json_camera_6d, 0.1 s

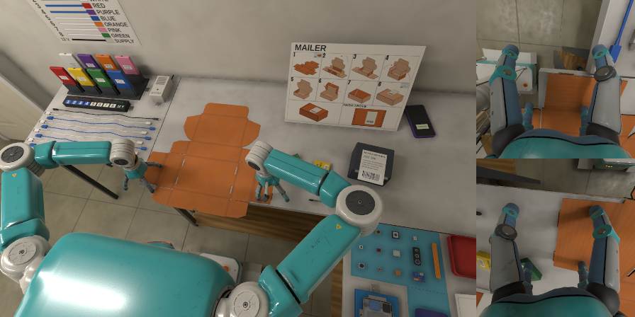R 123 96 928, 28 48 83, -59 -60 54, 126, tips 0 -73 123, 69 0 125, 0 71 124, -72 0 123. L -372 73 1017, -3 44 90, -63 -71 32, 126, tips 0 73 123, 73 0 123, 0 -70 124, -77 0 121. Base. Camera 1653, -13 -47 -87
{"right": {"position": [0.123, 0.096, 0.928], "rotation": [-0.759, 0.641, -0.114, -0.589, -0.601, 0.540], "gripper": 0.126, "thumb": [0.000, -0.073, 0.123], "index": [0.069, 0.000, 0.125], "middle": [0.000, 0.071, 0.124], "ring": [-0.072, 0.000, 0.123]}, "left": {"position": [-0.372, 0.073, 1.017], "rotation": [-0.779, 0.552, -0.296, -0.626, -0.710, 0.323], "gripper": 0.126, "thumb": [0.000, 0.073, 0.123], "index": [0.073, 0.000, 0.123], "middle": [0.000, -0.070, 0.124], "ring": [-0.077, 0.000, 0.121]}, "base": [0.000, 0.000, 0.000]}

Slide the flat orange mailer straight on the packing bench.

{"right": {"position": [0.125, 0.101, 0.933], "rotation": [-0.753, 0.651, -0.102, -0.585, -0.590, 0.556], "gripper": 0.126, "thumb": [0.000, -0.073, 0.123], "index": [0.074, 0.000, 0.123], "middle": [0.000, 0.072, 0.124], "ring": [-0.072, 0.000, 0.123]}, "left": {"position": [-0.373, 0.077, 1.019], "rotation": [-0.784, 0.532, -0.320, -0.619, -0.714, 0.327], "gripper": 0.126, "thumb": [0.000, 0.073, 0.123], "index": [0.073, 0.000, 0.123], "middle": [0.000, -0.074, 0.123], "ring": [-0.059, 0.000, 0.127]}, "base": [0.000, 0.000, 0.000]}
